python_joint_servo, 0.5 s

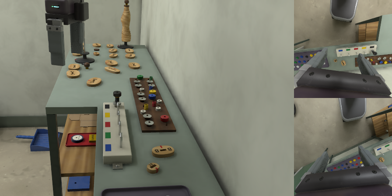R joints 5 -1 10 119 0 51 -5, 353 -218 264, 0 0 -100, 0 100 0, 94. L joints -21 15 5 104 0 55 21, 410 56 260, 0 0 -100, 0 100 0, 94. Torso joints 678. Base. Camera 694 -571 442, -14 91 -39, 98 17 5
right.servo_j([0.089, -0.010, 0.181, 2.075, 0.000, 0.896, -0.090])
right.gripper.move(0.094)
left.servo_j([-0.358, 0.269, 0.088, 1.824, 0.000, 0.961, 0.358])
left.gripper.move(0.094)
torso.move(0.678)
base.move(0.000, 0.000, 0.000)

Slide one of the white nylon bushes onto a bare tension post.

right.servo_j([0.088, 0.000, 0.181, 2.067, -0.001, 0.897, -0.088])
left.servo_j([-0.355, 0.278, 0.087, 1.815, 0.001, 0.964, 0.354])
base.move(0.055, 0.019, -0.012)
